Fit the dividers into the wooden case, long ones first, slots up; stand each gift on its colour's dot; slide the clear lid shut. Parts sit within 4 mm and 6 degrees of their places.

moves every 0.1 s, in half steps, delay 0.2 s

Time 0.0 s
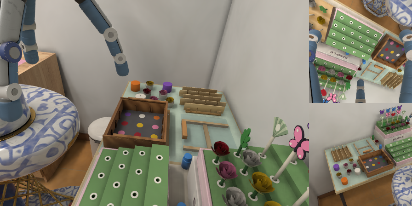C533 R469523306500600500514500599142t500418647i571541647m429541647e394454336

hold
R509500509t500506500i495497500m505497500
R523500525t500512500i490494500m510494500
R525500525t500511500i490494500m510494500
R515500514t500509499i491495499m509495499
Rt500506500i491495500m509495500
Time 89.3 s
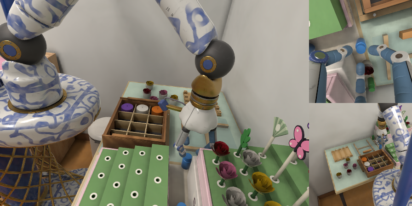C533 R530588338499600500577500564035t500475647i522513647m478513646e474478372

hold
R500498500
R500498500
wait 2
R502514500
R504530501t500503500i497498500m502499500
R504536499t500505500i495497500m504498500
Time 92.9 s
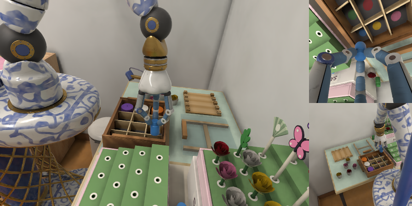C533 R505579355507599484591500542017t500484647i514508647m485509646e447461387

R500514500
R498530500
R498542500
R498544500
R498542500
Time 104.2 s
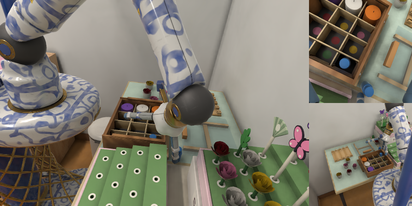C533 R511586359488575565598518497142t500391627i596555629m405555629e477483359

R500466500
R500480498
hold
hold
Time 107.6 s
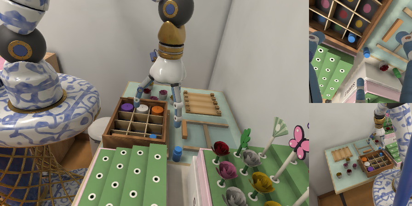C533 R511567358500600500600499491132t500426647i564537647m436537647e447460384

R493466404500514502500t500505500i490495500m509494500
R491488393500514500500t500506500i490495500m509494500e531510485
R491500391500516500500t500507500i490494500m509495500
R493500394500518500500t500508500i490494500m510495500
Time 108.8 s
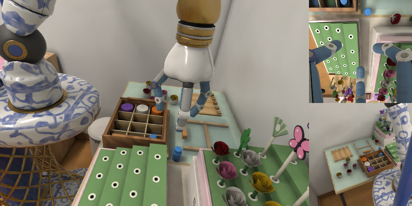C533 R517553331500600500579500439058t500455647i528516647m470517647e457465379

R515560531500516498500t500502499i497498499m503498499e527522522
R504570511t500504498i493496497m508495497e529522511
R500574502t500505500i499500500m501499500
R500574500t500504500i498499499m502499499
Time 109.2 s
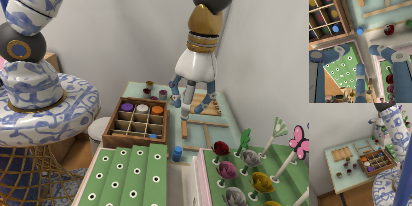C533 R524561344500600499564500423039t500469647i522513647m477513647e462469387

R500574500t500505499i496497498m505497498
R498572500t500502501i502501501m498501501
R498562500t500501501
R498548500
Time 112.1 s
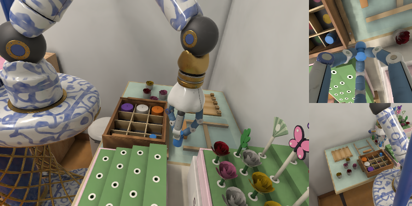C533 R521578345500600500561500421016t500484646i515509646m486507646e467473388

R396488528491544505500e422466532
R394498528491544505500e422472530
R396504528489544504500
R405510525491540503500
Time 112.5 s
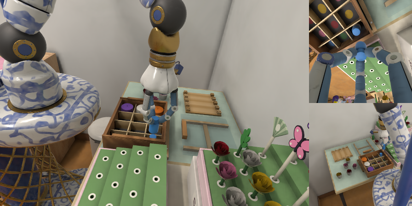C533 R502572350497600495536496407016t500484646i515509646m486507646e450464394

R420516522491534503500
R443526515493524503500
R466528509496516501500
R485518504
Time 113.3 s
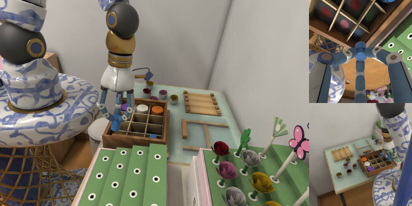C533 R477578357492599489502489401016t500484646i515509646m486507646e436460400

hold
R499514504500500502500
R499530506
R499542504
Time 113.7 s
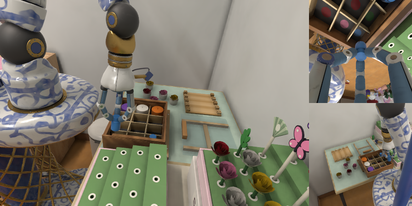C533 R477579357492599489502489401016t500484646i515509646m486508646e436460400

R498546502502500500500
R498544500
R500540500
R500530500
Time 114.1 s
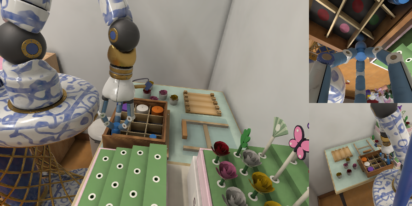C533 R477587358491599489502489401016t500484646i515509646m486508647e443463401

R498522500t500506497i492495496m508496496
Rt500502499i497498499m503499499
R500502500t500499500i501500500m499500500
Rt500499500i501501500m499501500
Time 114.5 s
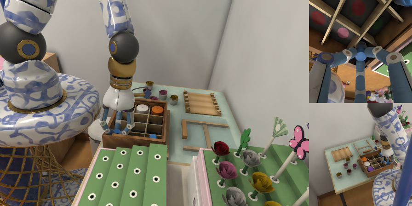C533 R477594358491599489502490401017t500484646i515508646m486508647e450466400

Rt500498500i501502500m498501500
Rt500498500i502502500m498501500
Rt500498500
Rt500498500i502502500
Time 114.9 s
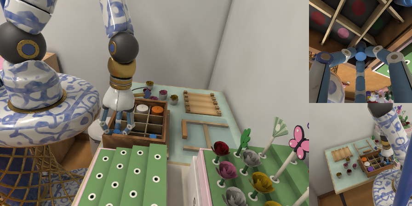C533 R477594358491599490502490401020t500482647i516509647m484509647e450466400

Rt500498500i502503500
Rt500499500i502503500
hold
Ri502504501
Ri502504501
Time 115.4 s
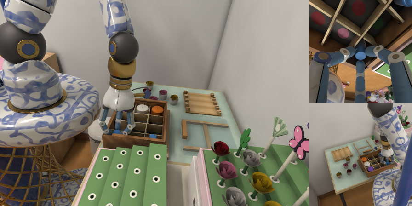C533 R477594358491599489502490401024t500480646i518509646m483509647e450466400

hold
Ri502504501
R500496500
R502474502i502504501
R506450503500498500500t500498500i504505501m497502500
R522448500500488500500t500495500i504502500m495503500
R544462493500474502500i502500500
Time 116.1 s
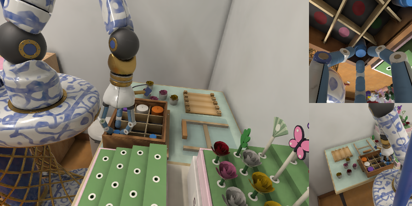C533 R477590358491599490502490401026t500480646i519513647m483509647e448465400

R572476483501458504500
R593484478503446505500i500499500e550518490
R603492476503440505500
R605496476502438502500
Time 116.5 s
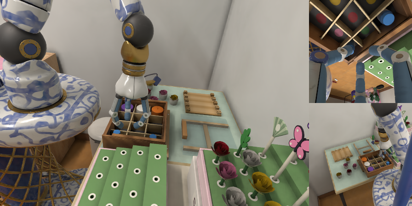C533 R488583356492599488525491404035t500475647i522514647m478512647e446463399

R605500474502436502500
R605500474502436502500
R605502476502436502500
R605500476502438502500
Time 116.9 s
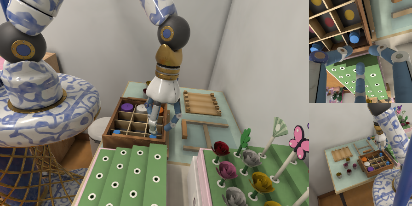C533 R510582350495599487565493425035t500475647i522513647m478512647e459469395

R605500476499438504500e557544471
R605502474499438504500e557548471
R605502476499436504500e554550464
R605502476500436502500e553554458
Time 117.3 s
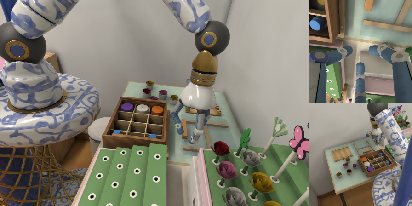C533 R532582345497599485592497461035t500475647i522513647m478512647e472478389

R605506476500438502500e552560456
R603508476497440504500
R591514478497444504500
R577518484498454502500
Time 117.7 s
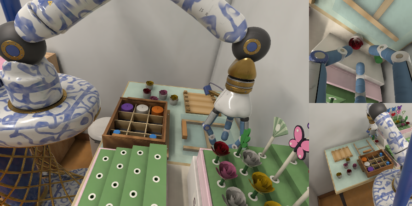C533 R555582340500599484600501505035t500475647i522513647m478512647e483490380

R554524488498468500500
R533528493500480500500
R517518497500490498500
R506506499500496498500
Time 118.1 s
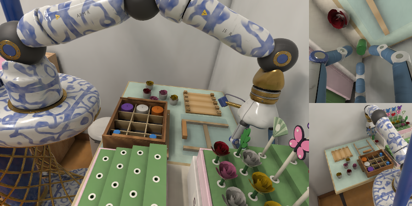C533 R568586337502599483595504532035t500475646i522513647m478512647e492505372

hold
hold
R503516492502500500500
R504530486t500503500i497498500m503498500
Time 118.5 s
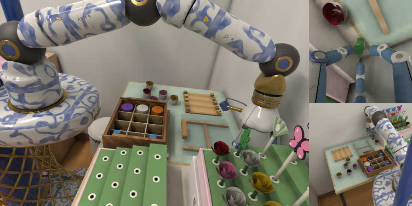C533 R570588336503599483593503537035t500475646i522513647m478512647e493508370

R504536488502500500500t500505500i496497500m505497500
R501530496502500500500i496497500m505497500
R500518500t500505500i495497500m506497500
Rt500505500i495497500m506497499
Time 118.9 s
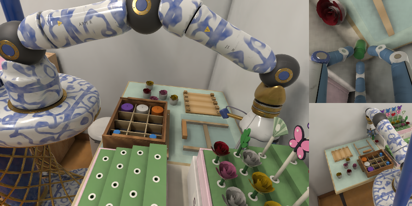C533 R571594334502599485593503537028t500478647i520511647m481511647e494511368

Rt500500501i495497500m502499499
Rt500499500i495497500
Ri495497499
Ri495497500
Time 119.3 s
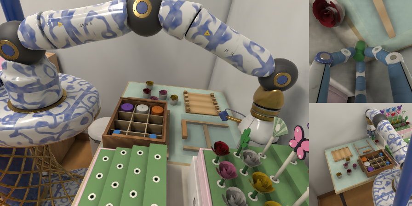C533 R571595335502599485593503537020t500480647i514508647m484510647e495513368

R500496500t500503499i498499499m502499499
R500480500t500506498i495497497m506497497
R500462500t500510496i491495494m510494495
R500446500t500510496i489494494m512493494
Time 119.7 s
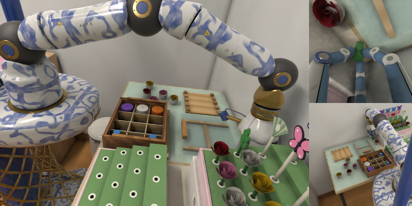C533 R571595335502599485593503537019t500480647i512507647m484509647e495513368

R496436501i490494494
R477438506
R451446513500498502500t500506498i494496497m507495497
R424460522t500506497i493496496m508495496
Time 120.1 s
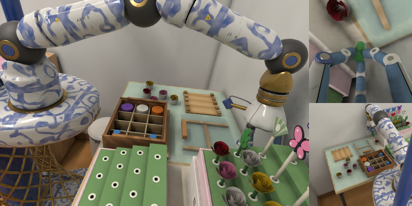C533 R570584335503599485593503537016t500481647i511506646m485509646e493508368

R401474527499496504500t500508497i492495496m509494496e438400547
R388486531t500509496i491494495m510493495e432408544
R385492532501496504500i490494494m511493494e428418535
R385496532501496504500
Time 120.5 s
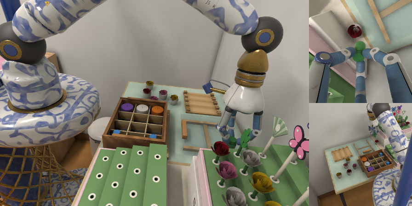C533 R553576339502599485592504539016t500481647i511506646m485509646e483488375

R386498530501496504500
R386500530501496504500
R386498530499496506500
R388500531499496506500
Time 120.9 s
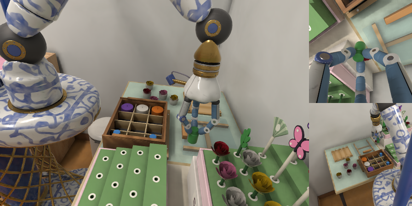C533 R532576345502599486591504541016t500481647i511506646m485509646e467472381

R388502531
R396504528501498504500
R407506526501498504500
R428510519501498504500
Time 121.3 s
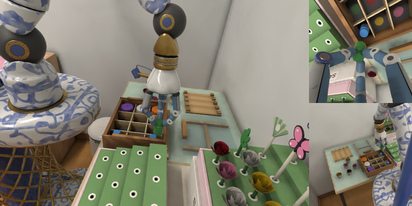C533 R505576353500599486589506544016t500481647i511506646m485509646e450462382

R447514514
R472510508500498502500t500508497i492495496m509494496
Rt500506498i494496497m507495497
R500500500500500502500
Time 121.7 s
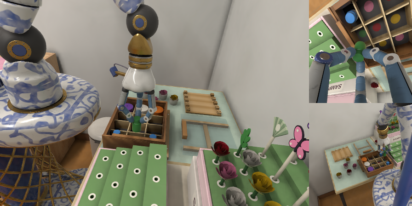C533 R492579356499599487589507546016t500481647i511506646m485509646e440457380

Rt500506497
hold
hold
R501514496
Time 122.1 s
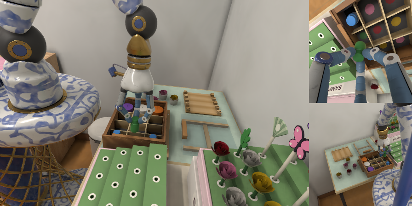C533 R491579357498599486588508546017t500481647i511506646m485509646e439457380

R501528496
R501540496
R498544500
R498542500
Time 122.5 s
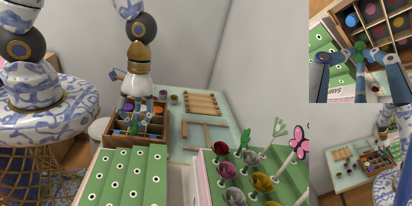C533 R491583356498599486588508546017t500481646i511506646m485509646e442458381

R500536500t500508497i492495495m509493495
R498528500t500509497i491495495m510493495
R498520500t500505498i494497497m506495497
R500510500t500502499i498499499m502499499
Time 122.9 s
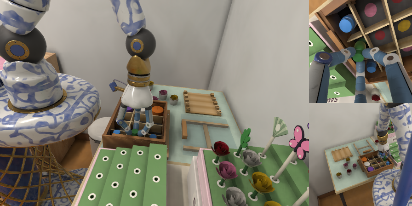C533 R491592356498599486588508546016t500481646i511506646m485509646e450462382

Rt500499500i501500500m500501500
R500500500t500499500i501501500m499501500
Rt500498500i502501500m498501500
hold
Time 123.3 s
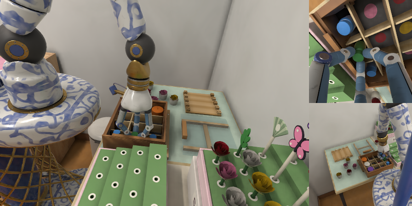C533 R491594356498599486588508546019t500480647i512507647m484510647e453463382

hold
Rt500498500
Rm499500500
Rt500498500
Rt500498500m499500500
hold
Rt500498500m499500500
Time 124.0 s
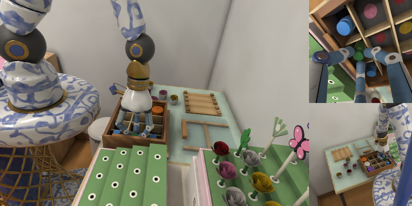C533 R491594356498599486588508546022t500478646i513508647m483511646e453463382

hold
Rt500498501
R500496500m499500500e497500508
R500474502t500497501
R501454504t500494501i503502500m497501500
R502456502500502498500t500491500i512507500m493504500
R506472499502506498500t500488500i516509500m488507500
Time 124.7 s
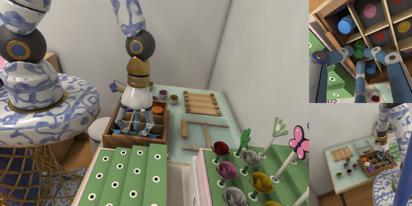C533 R491590356498599486588508546024t500476647i513508647m482511646e451462383

R511482498505510495500t500485500i519511500m485509500
R515484496506516491500t500484500i518510500m484509500
R517486493506520489500t500483500i517510500m484510500
R519490493508522489500t500482500i517510500m484510500
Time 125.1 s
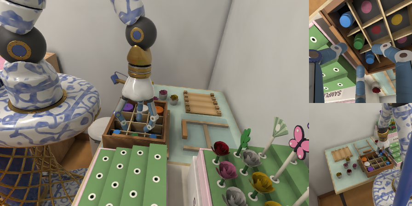C533 R493584356501599489591504541057t500461647i530518647m469518647e445459381

R520494491510524489500t500488500m488507500
R519496493510524489500t500494500
R519496493510522489500
R519498493510520489500
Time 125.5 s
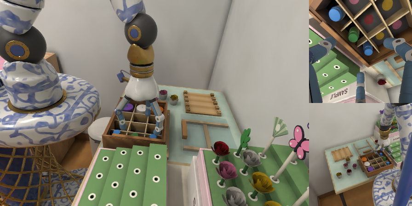C533 R496582355506600493596496528095t500443647i547527647m453527647e443459379

R517498493509518491500
R513500496507516493500
R509500497505512495500
R507500497505508497500
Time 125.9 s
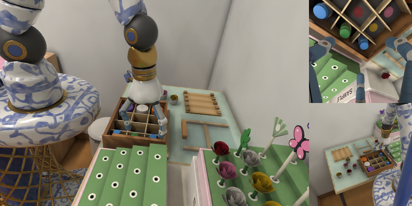C533 R501582354513599499599487511099t500442647i550529647m450529647e444459377

hold
hold
hold
R500514500
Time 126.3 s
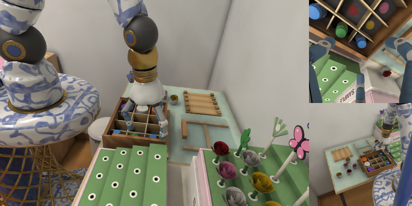C533 R502582353515599501599485505099t500442647i550529647m450529647e445459376

R500528500
R500532500
R498528500
R498522502
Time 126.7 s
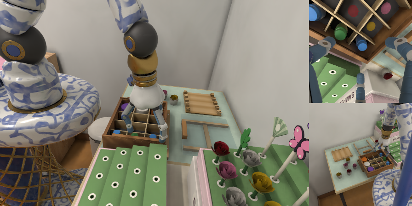C533 R502586353515599501599485506099t500442647i550529647m450529647e447460376

R500514502
hold
R500502502
R499500504
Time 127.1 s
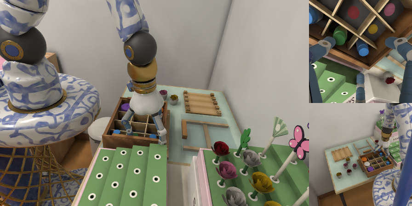C533 R502590354515599501599485506099t500442647i550529647m450529647e451462375

R501500504t500500499
hold
hold
hold
